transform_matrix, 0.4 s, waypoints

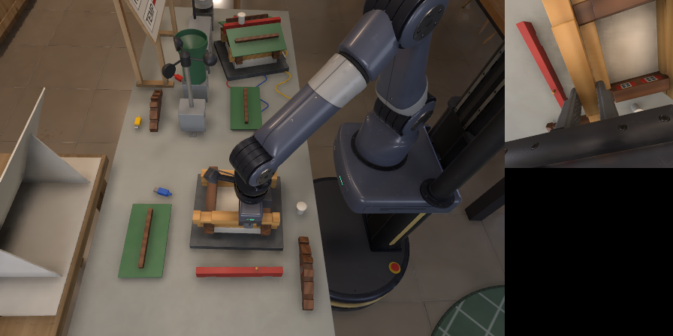R 447 245 133, 0 0 -100, -3 -100 0, 23. Base. Camera 485 591 839, -6 -57 -82, -100 3 5
matrix: 0.999 -0.033 0.002 0.447 -0.033 -0.999 -0.002 0.245 0.002 0.002 -1.000 0.133; gripper: 0.023
base: 0.000 0.000 0.000

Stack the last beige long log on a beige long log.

matrix: 0.999 -0.039 0.003 0.446 -0.039 -0.999 -0.003 0.223 0.003 0.003 -1.000 0.117; gripper: 0.000
